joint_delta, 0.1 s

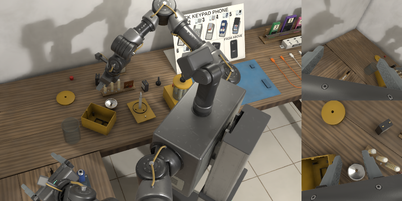R joints 110 18 -112 110 -64 -13 -13, 571 -103 134, 42 10 -90, 24 -97 0, 42. L joints 81 125 -37 143 -47 13 -41, 335 471 413, 90 -16 -40, -8 -97 21, 110. Torso joints 673. Base. Camera -173 770 1405, 31 -56 -77, -84 -55 7

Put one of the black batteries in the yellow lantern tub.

R505478483464474507598500 L500500501500500500500500 B500500500
